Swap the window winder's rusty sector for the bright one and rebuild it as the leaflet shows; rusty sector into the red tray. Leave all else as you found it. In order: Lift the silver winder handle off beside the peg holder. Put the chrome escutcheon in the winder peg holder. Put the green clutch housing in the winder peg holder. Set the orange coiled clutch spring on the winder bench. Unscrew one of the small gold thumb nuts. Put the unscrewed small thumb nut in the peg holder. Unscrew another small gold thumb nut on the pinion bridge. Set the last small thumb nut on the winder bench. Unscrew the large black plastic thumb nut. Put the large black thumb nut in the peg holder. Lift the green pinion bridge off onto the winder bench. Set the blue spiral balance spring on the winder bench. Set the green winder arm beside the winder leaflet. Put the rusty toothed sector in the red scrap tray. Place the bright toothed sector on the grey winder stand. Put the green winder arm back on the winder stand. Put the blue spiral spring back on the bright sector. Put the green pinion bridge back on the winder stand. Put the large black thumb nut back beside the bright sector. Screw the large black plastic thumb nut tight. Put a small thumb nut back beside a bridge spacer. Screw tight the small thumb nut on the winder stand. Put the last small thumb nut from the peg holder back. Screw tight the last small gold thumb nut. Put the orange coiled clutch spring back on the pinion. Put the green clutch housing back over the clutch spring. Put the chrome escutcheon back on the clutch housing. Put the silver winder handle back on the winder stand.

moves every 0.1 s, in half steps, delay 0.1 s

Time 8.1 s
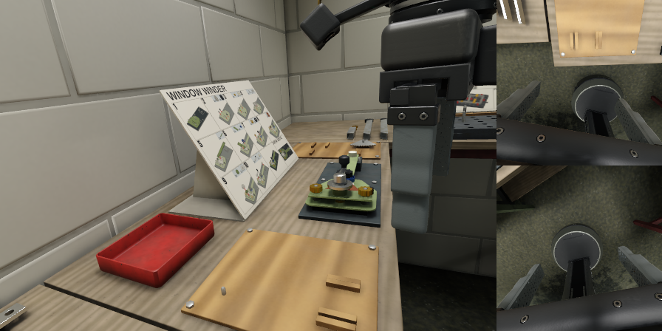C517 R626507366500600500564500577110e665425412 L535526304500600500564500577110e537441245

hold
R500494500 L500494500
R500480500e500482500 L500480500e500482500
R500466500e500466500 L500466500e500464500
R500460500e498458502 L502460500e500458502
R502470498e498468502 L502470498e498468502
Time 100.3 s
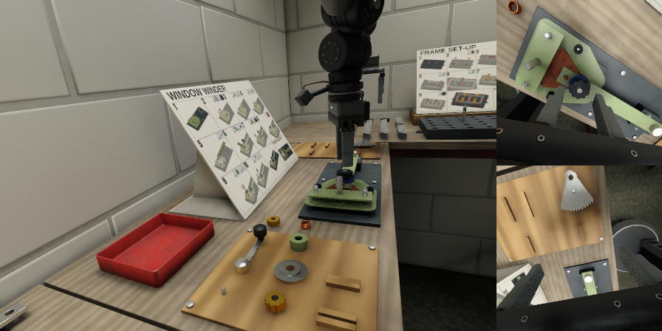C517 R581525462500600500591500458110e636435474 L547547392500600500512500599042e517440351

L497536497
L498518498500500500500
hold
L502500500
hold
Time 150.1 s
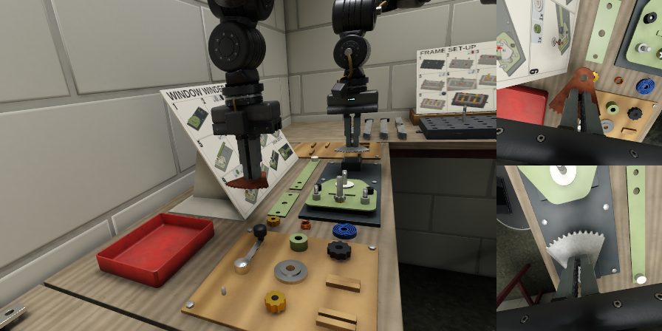C517 R560545417500600500409500542006e597451461 L495542368501600500591499458006e490446314

R446492396e421498421 L391522463e485516466
R449492398e428498418 L393522466e489516475
R450494403e436500418 L393520466
R460504421e450506431 L399524465
R473514447 L409528469
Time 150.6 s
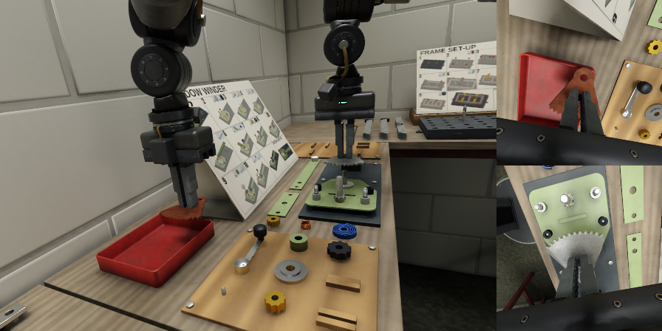C517 R546544390500600500409500542006e577451440 L467548358501600500591499458006e486452306

R487516475 L435530479
R497514495 L467530491
R502510502 L490518498
R502508500
L502498500
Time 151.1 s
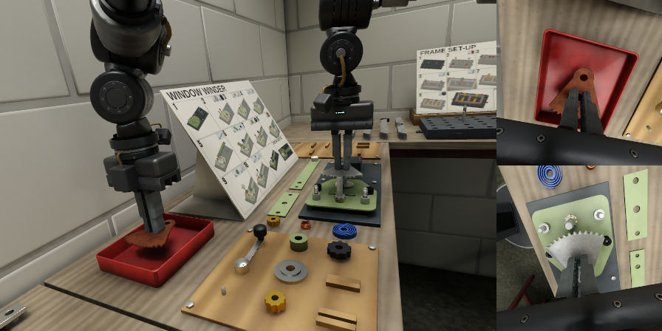C517 R544547386500600500409500542006e572454433 L455555354500600500591500458006e485458306

hold
R500500500
hold
hold
hold
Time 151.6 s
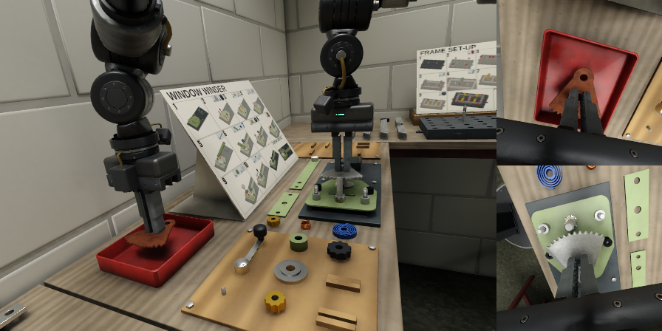C517 R544548385500600500409500542006e572454433 L455555354500600500591500458006e485458306

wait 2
L500512500
L500526500
L500534500
L500532500
L502524500
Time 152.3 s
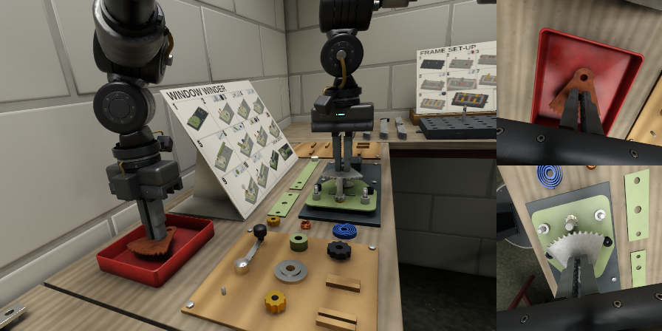C517 R544548385500600500409500542006e572454433 L455559354500600500591500458006e485461307

L502516500e497520497
R502498500 Le497516495
hold
hold
hold
